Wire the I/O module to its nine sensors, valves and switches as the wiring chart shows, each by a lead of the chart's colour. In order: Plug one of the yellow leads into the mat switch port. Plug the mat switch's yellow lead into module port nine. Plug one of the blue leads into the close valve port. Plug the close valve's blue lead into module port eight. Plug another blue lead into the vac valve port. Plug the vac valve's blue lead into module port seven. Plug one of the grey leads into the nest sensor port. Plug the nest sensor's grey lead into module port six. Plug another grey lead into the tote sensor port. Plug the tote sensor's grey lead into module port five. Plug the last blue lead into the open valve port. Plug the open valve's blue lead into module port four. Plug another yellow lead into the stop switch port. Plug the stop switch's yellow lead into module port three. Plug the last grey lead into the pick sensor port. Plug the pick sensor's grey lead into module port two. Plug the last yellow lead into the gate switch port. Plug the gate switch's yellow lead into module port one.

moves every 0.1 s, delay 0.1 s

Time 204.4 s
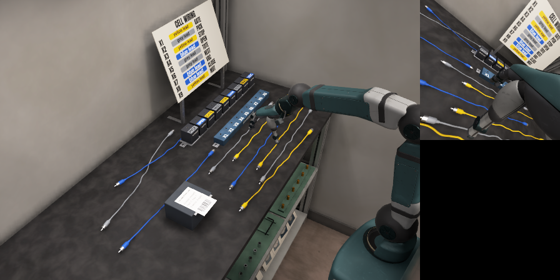C539 R546716522500600500432500573096t515488623i521606624m504606625e627645440

hold
Rm500498500
Ri498500500m500481499
Ri496500500m500456485
Ri495500500m501444462
Ri496500500m502457456
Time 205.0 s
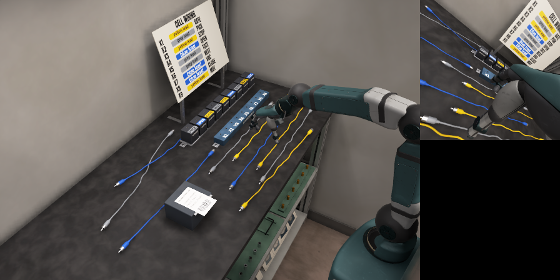C539 R546716522500600500432500573081t515488623i518606624m504563611e627645440

Rm502480467
hold
Rm501498493
Rm500500495
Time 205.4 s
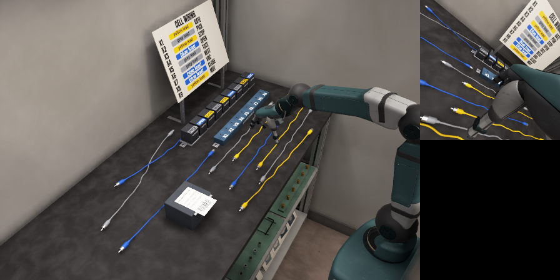C539 R546716522500600500432500573072t515488623i516605624m506543578e627645440

R500499500
R500495500e500495500
R500489500e500489500
R500484500e500484500
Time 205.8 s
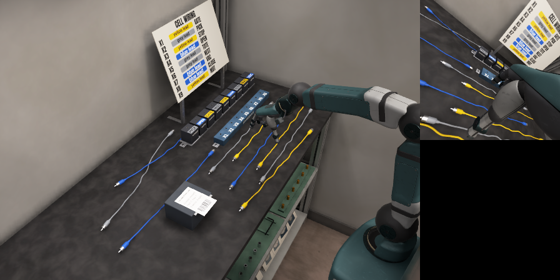C539 R546713522500600500432500573072t515488623i516605624m506544574e627642440

R500481500e500481500
R500477500e500479500
R500474500e501478499
R500475500e501479499
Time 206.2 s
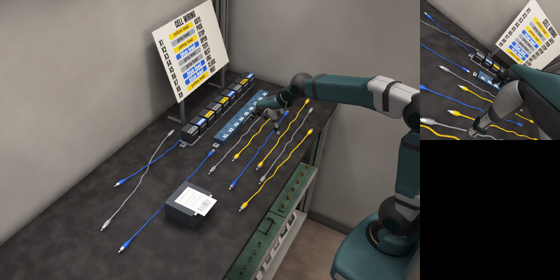C539 R546704522500600500432500573072t515488623i516605624m506544574e627634440

R500478500e500480500
R500481500e500480500
R500480500e500479500
R500479500e500479500
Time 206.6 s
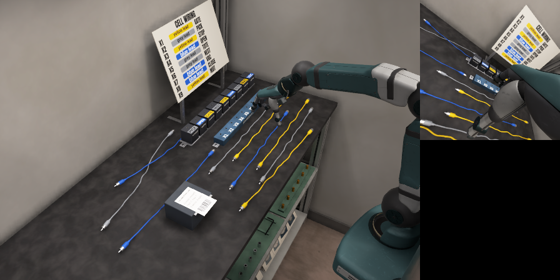C539 R546695522500600500432500573072t515488623i516605624m506544574e627625440

R500480500e500479500
R500480500e500479500
R500479500e500479500
R500479500e500479500
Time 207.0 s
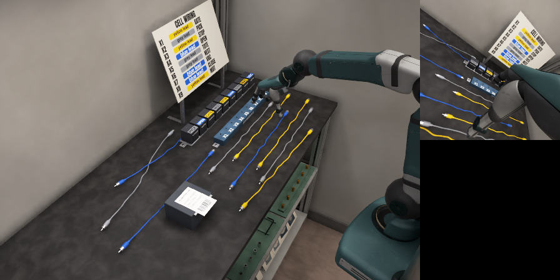C539 R546687522500600500432500573072t515488623i516605624m506544574e627618440

R500479500e500479500
R500479500e500479500
R500479500e500479500
R500479500e500479500
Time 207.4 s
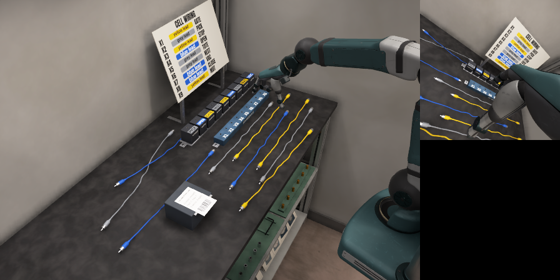C539 R546676522500600500432500573072t515488623i516605624m506544574e627607440

R500479500e500479500
R500479500e500479500
R500480500e500479500
R500480500e500479500
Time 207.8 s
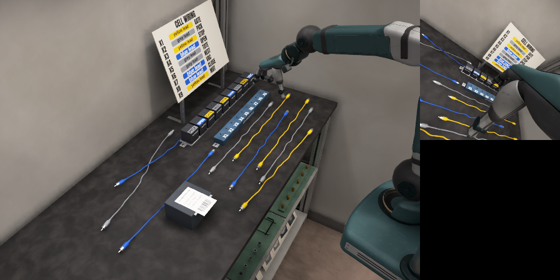C539 R546667522500600500431500573072t515488623i516605624m506544574e627598440

R501480500e500479500
R500482500e500479501
R500486501e499481501
R500492501e499488501
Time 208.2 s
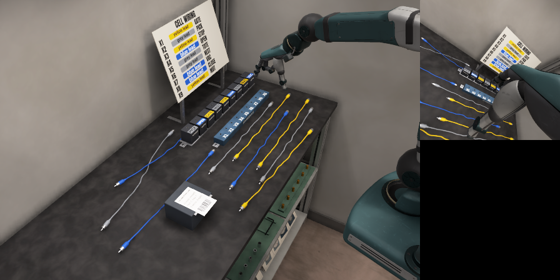C539 R546660522500600500432500573072t515488623i516605624m506544574e627589440

R500497500
hold
hold
hold
R500503501499501501500t500501501i500498501
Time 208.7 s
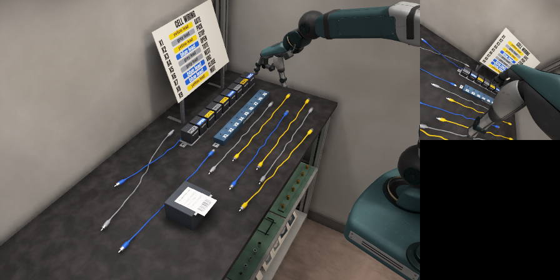C539 R546659522500600500432500573072t515488623i516605624m506544574e627588440

R500519504496508504500t500512502i500484500
R500538507492516507500
R500547508490520509500t500514501
R501549508491521510500i500489486
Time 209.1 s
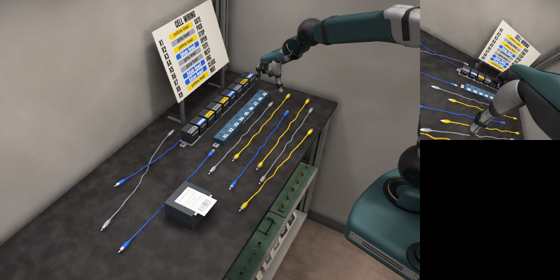C539 R545667523495600495441501581058t515495624i516592625m506544574e625588443

R501548508491520510500i500488484
R501545507492519509500t500501497i501490485
R501528505495512505500t500505493i501491493
R502510502t500510485i501492498
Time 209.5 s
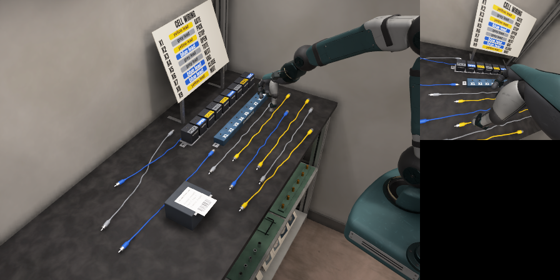C539 R544690526476596484469508595041t515504624i516577608m506544574e618591452

Rt500511484i500495500
R501499500500500500500t500510487i500497500
Rt501509494
Rt501506499i500499500
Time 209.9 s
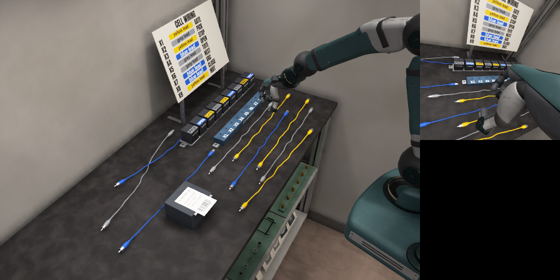C539 R545690526476596484470508595024t516518607i517570608m506544574e618591452

Rt500502499i501494498m500500499
Rt500501500i500499500m500499500
Rt500502499m500499500
R501500499i500499500m500500501
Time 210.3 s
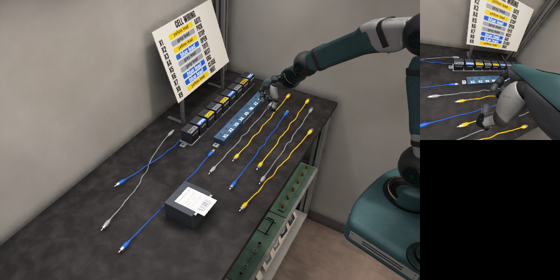C539 R545690526476596484470508595018t516522606i517568607m506543574e618591452

R506500479500498500500t501502500i500501501
R514500454500495500500
R519499439501493500500
R519499437500493500500i500501500
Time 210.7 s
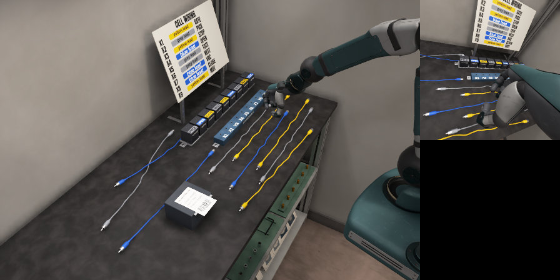C539 R550690510477596483464507593017t517524606i517569608m506543575e625588441

R512500457499495500500
R503501482
R498501496
hold
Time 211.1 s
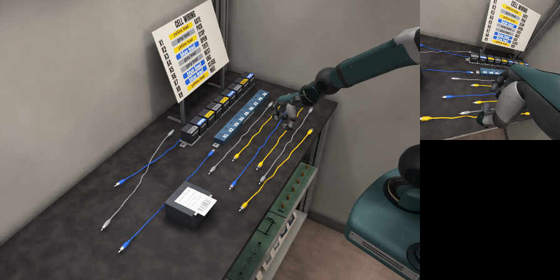C539 R553691500477596482460508591017t517524606i517569608m506543575e632587434

hold
hold
R500498500
R500494500e500494500
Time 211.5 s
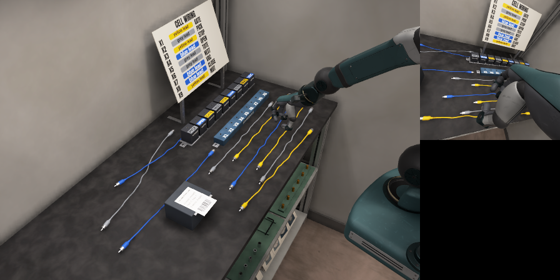C539 R553690499477596482460508591017t517524606i517569608m506543575e632587434

R500489500e499488501
R500490500e499488501
R500495500e499494501
hold
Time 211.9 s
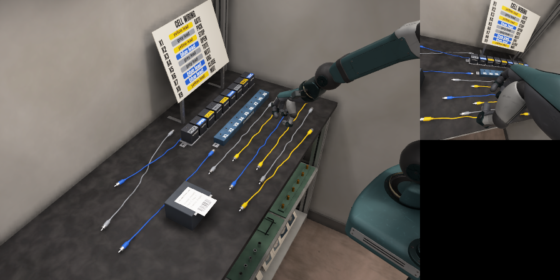C539 R553687499477596482460508591017t517524606i517569608m506543575e631583435

hold
hold
B499500498
B498500491
B496500482
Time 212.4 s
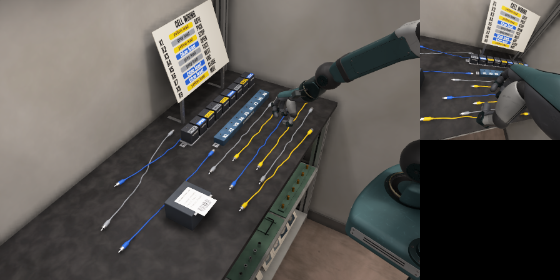C539 R554687499477596482461508592017t517524606i517569608m506543575e632583434

B493500472
B490500462
R501500500 B488501453
B486501446
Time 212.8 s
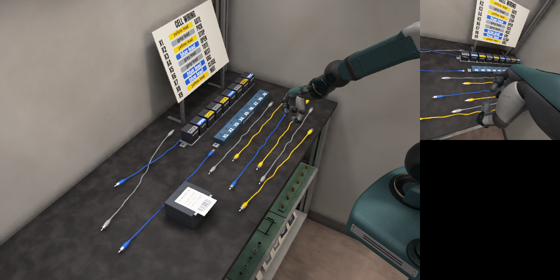C539 R564687505476596484469508595017t517524606i517569608m506543575e635583433

B484501440
B483501434
R501499500 B481501428
B480501423
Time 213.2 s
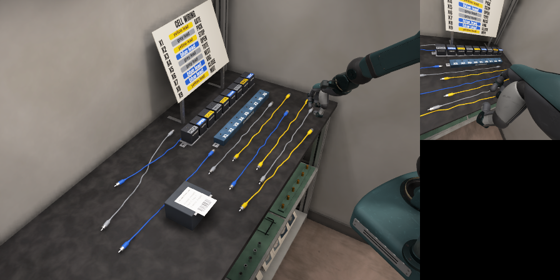C539 R588687514473596489490508599017t517524606i517569608m506543575e643583428

B479502420
B479502418
B479502419
B479502420
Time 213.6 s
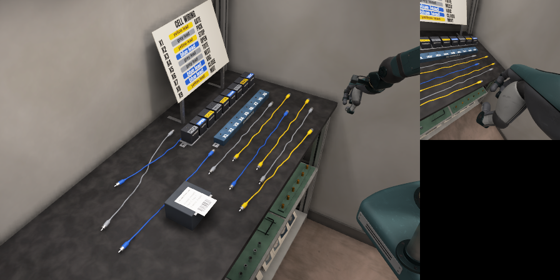C539 R618686518471596496515508599017t517524606i517569608m506543575e650583421

B479502421
R501500500 B480502425
B481501429
B483501433
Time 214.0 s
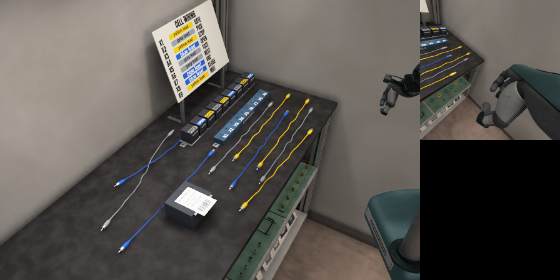C539 R643686515471596502534508594017t517524606i517569608m506543575e654583415

R500500500 B484501438
B486501445
R500500500 B488501453
B490501462
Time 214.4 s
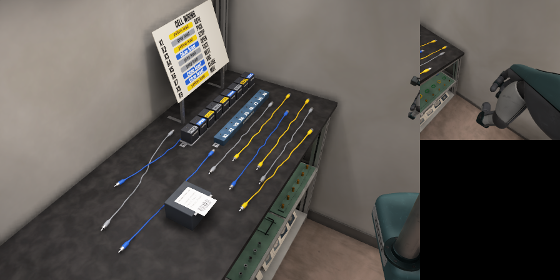C539 R666686508472596508552508585017t517524606i517569608m506543575e658583406

B493501471
R500500500 B495501480
B497501490
R499500500 B504501497
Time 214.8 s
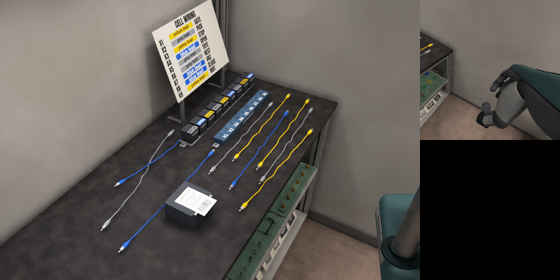C539 R672687504472596510557508582017t517524606i517569608m506543575e658583404

B516501500
B530500499
B543500496
B553500497
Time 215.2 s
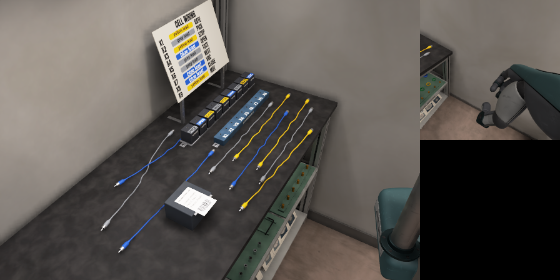C539 R674686512472596510557508582017t517524606i517569608m506543575e660583410

B558500498
R500500501 B559500498
B555500498
B547500498
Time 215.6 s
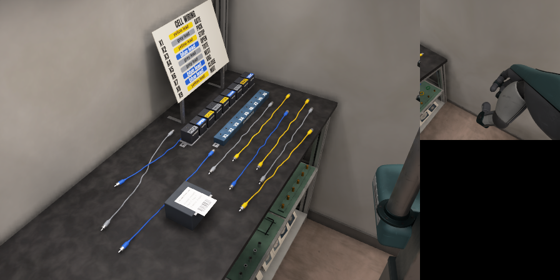C539 R681687540472596509557508582017t517524606i517569608m506543575e667583439

B534500498
B520500499
B507500501
B504500509
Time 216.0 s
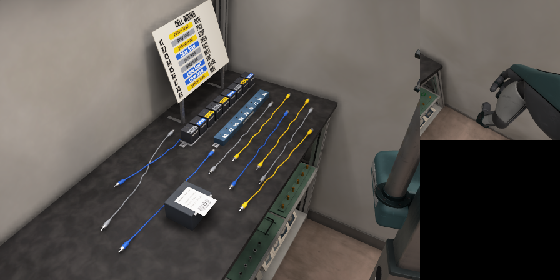C539 R684687549472596509557508582017t517524606i517569608m506543575e670583448

B507500520
B513500531
R500501502 B518500539
B523501547
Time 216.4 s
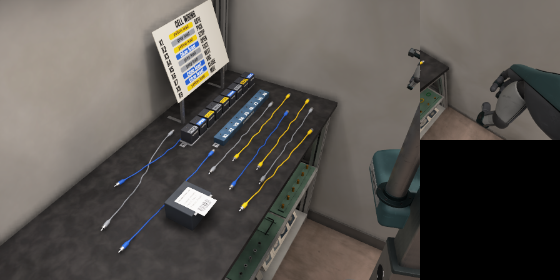C539 R675687555472596507550508586017t517524606i517569608m506543575e669583454

R499500500 B527501555
B530501561
B532502567
B535502574
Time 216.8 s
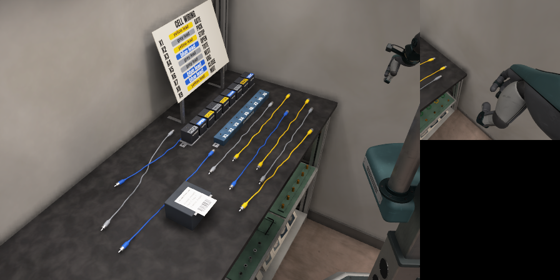C539 R654687567471596502533508594017t517524606i517569608m506543575e667583467

B537502576
B538503579
R499500500 B539503582
B539503581
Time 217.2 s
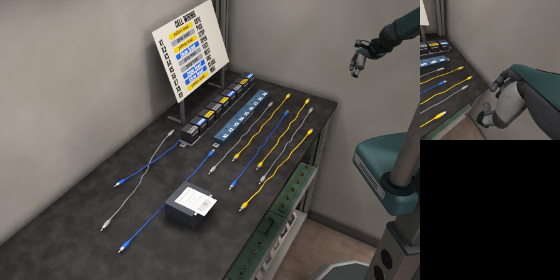C539 R624687577471596495510508599017t517524606i517569608m506543575e661583482

B538503578
R500500500 B536503576
B534503572
B532502567
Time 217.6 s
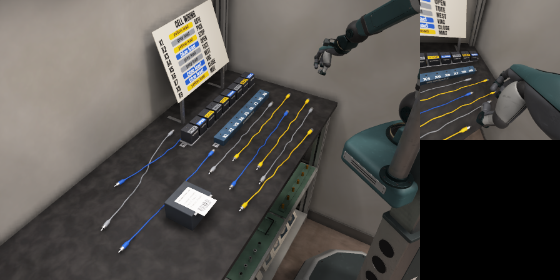C539 R594687579473596488487508599017t517524606i517569608m506543575e651583495

B529502559
B526502553
B522501545
B517501536
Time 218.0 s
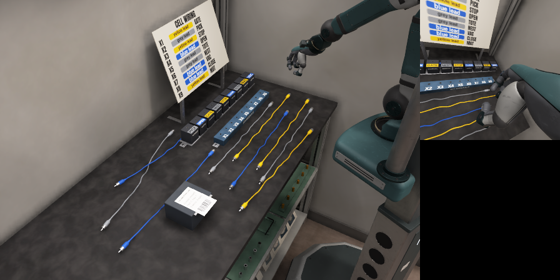C539 R572687577475596484471508595017t517524606i517569608m506543575e643583504

R501500500 B512501527
B508501518
R501499500
hold
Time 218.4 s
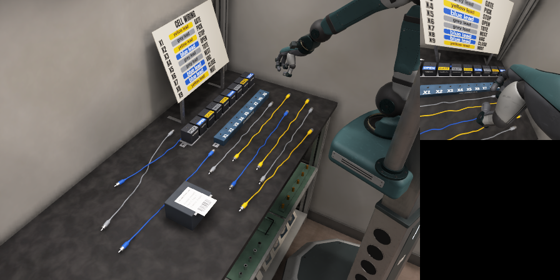C539 R565687576476596483466508594017t517524606i517569608m506543575e640583506

hold
hold
hold
hold
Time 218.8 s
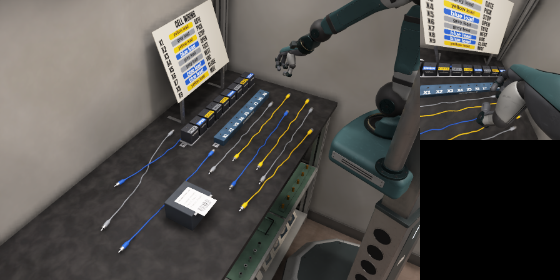C539 R566686576476596483466508594017t517524606i517569608m506543575e640583506

hold
R489513480498495500500 B500500500
R478525461497490499500
R473528452496488499500
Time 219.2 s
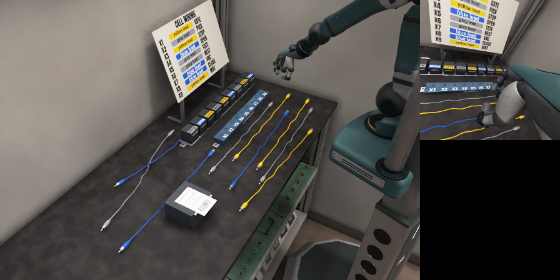C539 R562692568478595480460510591017t517524606i517569608m506543575e638583507

R472525449496487499500
R471522446496487499500
R470519444497486500500
R471518442497486500500
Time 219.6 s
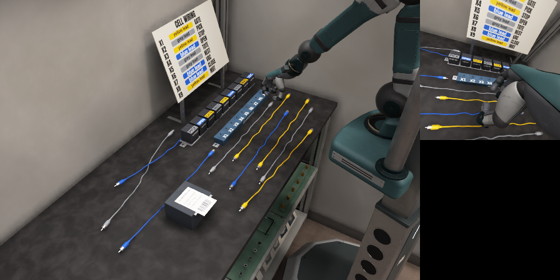C539 R551701546485595472443515581017t517524606i517569608m506543575e630584510

R472518441498486501500
R474518441498486503500
R475518440498486504500
R477518439498487504500
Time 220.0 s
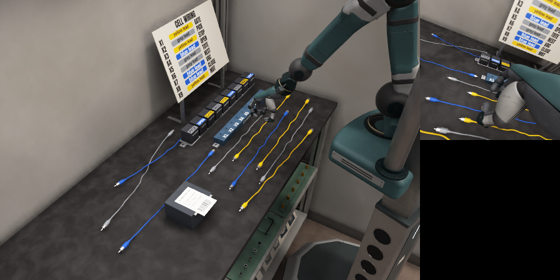C539 R541708526489594468430516569017t517524606i517569608m506543575e623585510

R479519439498487505500
R482521441498488507500
R484524444498489508500
R488528453498491507500
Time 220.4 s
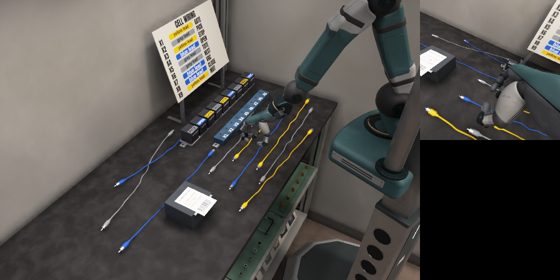C539 R533718500488592463416510553017t517524606i517569608m506543575e607590505

R492531463498493506500
R495532472498495505500
R497532478498496505500
R498532481498497505500
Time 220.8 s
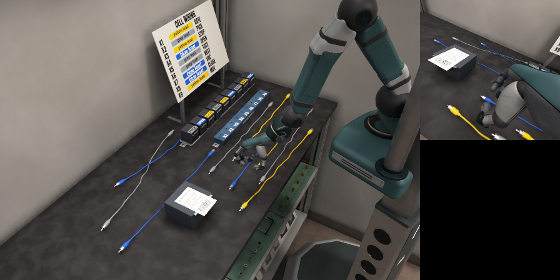C539 R530731487484590460411505546017t517524606i517569608m506543575e591600500

R498531482499497504500
R498530483499497504500
R499528485499497504500
R500518491
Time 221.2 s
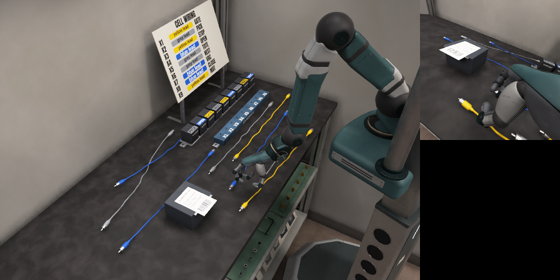C539 R529744480481589458409500541017t517524606i517569608m506543575e579612495

hold
hold
hold
R496508489500498500500
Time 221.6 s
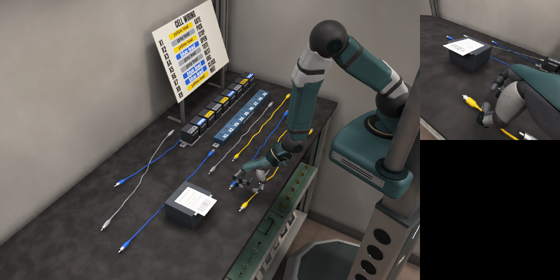C539 R529746480481588457409500541017t517524606i517569608m506543575e577614494

R492516480500495500500
R492519479500495500500
R494518484500497500500
R497518490500498500500
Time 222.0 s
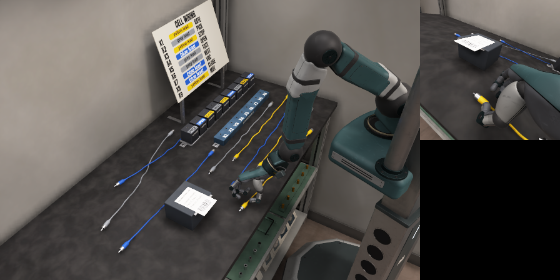C539 R526753472484588456406500535017t517524606i517569608m506543575e572621489

R499516494
R500510497
R500503499500500500500
hold
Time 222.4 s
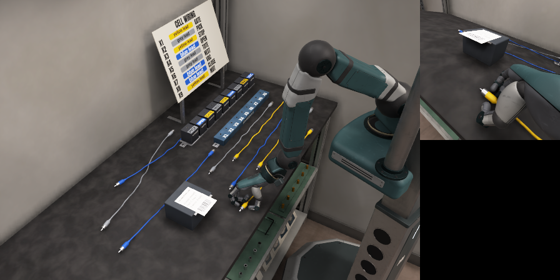C539 R526757470484588456406500534017t517525606i517569607m506543575e570625488

hold
Rt500505500i500495500
hold
hold
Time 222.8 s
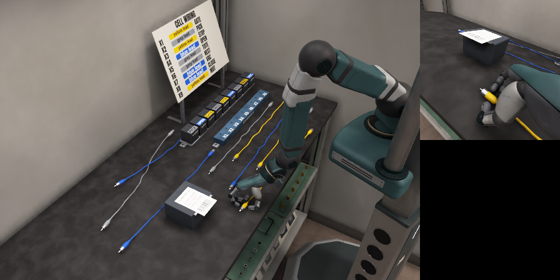C539 R526757470484588456406500534014t518526606i517567607m506543575e570625488

Ri501495500
hold
Rt499497500i500496500
Ri500496500
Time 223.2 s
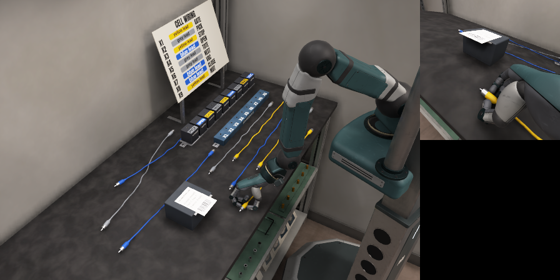C539 R525757470484588456406500534008t518529606i518561607m506543575e570625488

R501501501i500496501
Ri500496501
Ri501496501
Rt500499501i501495500
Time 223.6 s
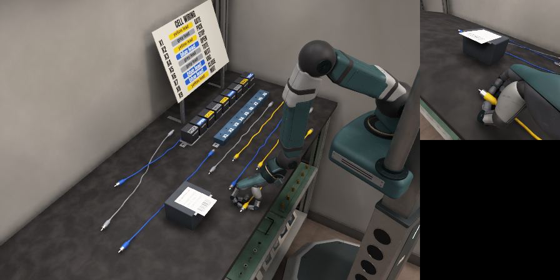C539 R525757470484588456406500534008t517527606i518557608m506543575e570625488

Ri501495500
Ri500497500
Rt500506499i500495497m500500498
Rt501513495i502490492m500500497
